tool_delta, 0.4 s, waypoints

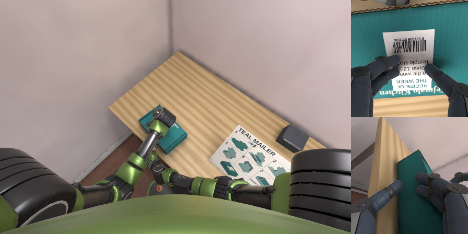R -165 917 293, -29 12 95, 40 -89 23, 20, tips 0 -19 145, 12 18 146, -12 18 146. L -76 870 370, 2 100 1, -51 1 86, 39, tips 0 33 147, 12 -23 147, -12 -23 147. Base. Head 0 64. Camera 1747, 0 90 44, 100 0 0

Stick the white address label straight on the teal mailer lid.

R500500500500500500501t500500500i500500500m500500500 L544491505502501499492t500492500i500500501m500500500 B500500500
